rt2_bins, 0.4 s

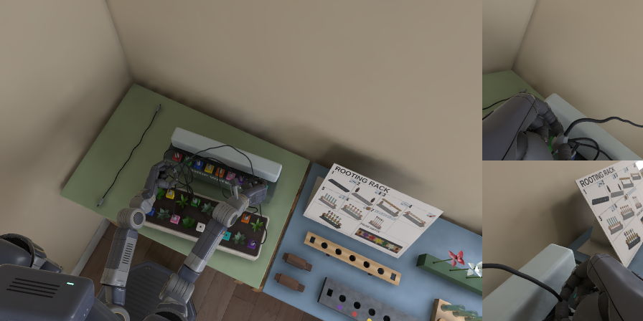R 657 -244 158, 68 31 -67, 42 -91 1, 0, tips 18 40 106, 20 51 107, 7 44 68, -10 40 61, -21 40 55. L 538 14 243, 69 -59 -42, -65 -76 0, 2, tips 19 -35 106, 18 -58 107, 6 -45 63, -10 -43 56, -22 -42 50. Base. Camera 200 -272 1477, 36 7 -93, 40 -91 8

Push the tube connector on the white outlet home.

0 127 129 121 128 128 136 255 128 128 128 128 128 128 128 128 125 128 129 126 127 129 126 128 128 128 128 128 128 255 128 128 128 128 128 128 128 128 128 128 128 128 128 128 128 128 128 128
